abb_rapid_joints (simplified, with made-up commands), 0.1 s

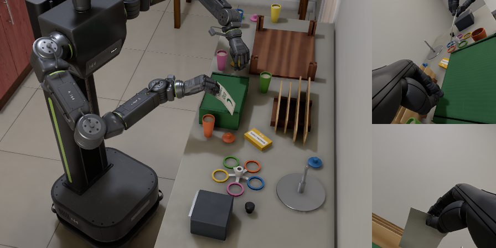R joints 61 23 -84 108 -33 -47 102, 543 118 189, 63 59 -50, 50 18 85, 0, tips 12 36 104, 17 44 106, 3 45 105, -10 45 101, -23 41 91. L joints 81 85 -89 108 107 -32 -22, 508 328 135, 19 -19 -96, -80 54 -26, 0, tips 8 -36 100, 18 -39 104, 3 -43 106, -11 -42 102, -23 -44 92. Torso joints 711. Base. Camera 1225 -1033 1257, -42 60 -68, 82 57 0
T_ROB_R: MoveAbsJ [61.0,22.6,-83.6,108.2,-32.9,-47.2,102.1], v10, fine, tool0;
T_ROB_R: g_MoveTo 0.0;
T_ROB_R: Set_thumb [12.2,36.0,103.9];
T_ROB_R: Set_index [17.3,44.1,105.6];
T_ROB_R: Set_middle [3.1,45.4,104.9];
T_ROB_R: Set_ring [-9.9,45.3,101.2];
T_ROB_R: Set_little [-23.2,41.3,91.4];
T_ROB_L: MoveAbsJ [80.9,84.5,-89.5,108.1,106.6,-32.3,-22.0], v10, fine, tool0;
T_ROB_L: g_MoveTo 0.0;
T_ROB_L: Set_thumb [7.6,-36.4,100.4];
T_ROB_L: Set_index [18.1,-38.9,104.4];
T_ROB_L: Set_middle [3.0,-42.8,106.0];
T_ROB_L: Set_ring [-10.6,-42.2,102.1];
T_ROB_L: Set_little [-23.2,-43.5,91.7];
Set_torso [711.2];
Set_base [0.0,0.0,0.0];

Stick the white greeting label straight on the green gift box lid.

T_ROB_R: MoveAbsJ [60.4,11.5,-85.6,104.6,-32.9,-54.2,98.7], v500, fine, tool0;
T_ROB_R: Set_thumb [13.2,44.0,100.9];
T_ROB_R: Set_index [17.3,36.1,102.6];
T_ROB_R: Set_middle [3.7,40.7,102.7];
T_ROB_R: Set_ring [-9.9,45.6,101.3];
T_ROB_R: Set_little [-23.3,41.3,91.4];
T_ROB_L: MoveAbsJ [81.0,84.5,-89.5,108.1,106.6,-32.3,-22.0], v10, fine, tool0;
T_ROB_L: Set_thumb [6.8,-37.4,100.5];
T_ROB_L: Set_index [18.5,-38.5,103.8];
T_ROB_L: Set_middle [3.0,-40.2,104.6];
T_ROB_L: Set_little [-23.2,-43.6,91.7];
